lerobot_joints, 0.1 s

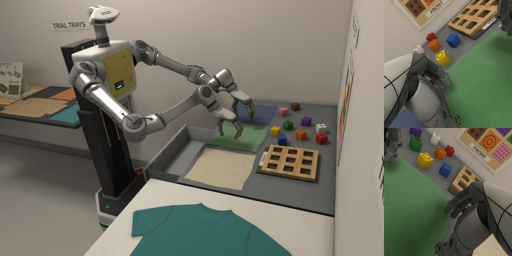R joints 54 26 -52 90 28 -80 57, 744 -62 851, 0 0 -100, 100 8 0, 55, tips 13 15 134, 25 86 135, 6 86 135, -11 87 131. L joints 50 32 -47 91 32 -75 47, 755 128 851, 1 0 -100, -99 16 -1, 54, tips 13 -16 134, 25 -86 135, 7 -86 135, -11 -87 131. Torso joints 677. Base. Camera 1136 -1184 1528, -41 78 -47, 91 41 -11
{"right_j1.pos": 53.8, "right_j2.pos": 25.9, "right_j3.pos": -51.5, "right_j4.pos": 89.6, "right_j5.pos": 27.5, "right_j6.pos": -79.6, "right_j7.pos": 56.7, "right_grip.pos": 53, "right_thumb_x.pos": 12.7, "right_thumb_y.pos": 14.9, "right_thumb_z.pos": 134.3, "right_index_x.pos": 24.7, "right_index_y.pos": 86.3, "right_index_z.pos": 135.2, "right_middle_x.pos": 6.4, "right_middle_y.pos": 86.4, "right_middle_z.pos": 135.3, "right_ring_x.pos": -11.2, "right_ring_y.pos": 86.9, "right_ring_z.pos": 131.3, "left_j1.pos": 50.3, "left_j2.pos": 31.9, "left_j3.pos": -46.7, "left_j4.pos": 91.2, "left_j5.pos": 31.6, "left_j6.pos": -74.6, "left_j7.pos": 46.7, "left_grip.pos": 52, "left_thumb_x.pos": 12.8, "left_thumb_y.pos": -15.5, "left_thumb_z.pos": 134.2, "left_index_x.pos": 25.0, "left_index_y.pos": -86.0, "left_index_z.pos": 135.4, "left_middle_x.pos": 6.5, "left_middle_y.pos": -86.2, "left_middle_z.pos": 135.2, "left_ring_x.pos": -11.5, "left_ring_y.pos": -86.7, "left_ring_z.pos": 131.1, "t1.pos": 676.6, "forward.pos": 0.0, "left.pos": 0.0, "turn_left.pos": 0.0}

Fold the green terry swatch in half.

{"right_j1.pos": 53.1, "right_j2.pos": 24.0, "right_j3.pos": -52.6, "right_j4.pos": 85.6, "right_j5.pos": 24.6, "right_j6.pos": -76.7, "right_j7.pos": 58.0, "right_grip.pos": 54, "right_thumb_x.pos": 12.3, "right_thumb_y.pos": 14.5, "right_thumb_z.pos": 134.3, "right_index_x.pos": 24.7, "right_index_y.pos": 86.6, "right_index_z.pos": 135.2, "right_middle_x.pos": 6.3, "right_middle_y.pos": 86.5, "right_middle_z.pos": 135.3, "right_ring_x.pos": -11.2, "right_ring_y.pos": 86.9, "right_ring_z.pos": 131.4, "left_j1.pos": 49.6, "left_j2.pos": 31.0, "left_j3.pos": -47.4, "left_j4.pos": 87.6, "left_j5.pos": 30.3, "left_j6.pos": -71.0, "left_j7.pos": 45.7, "left_grip.pos": 54, "left_thumb_x.pos": 12.9, "left_thumb_y.pos": -14.4, "left_thumb_z.pos": 134.1, "left_index_x.pos": 24.9, "left_index_y.pos": -86.9, "left_index_z.pos": 135.4, "left_middle_x.pos": 6.5, "left_middle_y.pos": -86.9, "left_middle_z.pos": 135.2, "left_ring_x.pos": -11.4, "left_ring_y.pos": -87.5, "left_ring_z.pos": 131.1, "t1.pos": 676.6, "forward.pos": 0.0, "left.pos": -0.2, "turn_left.pos": 0.0}
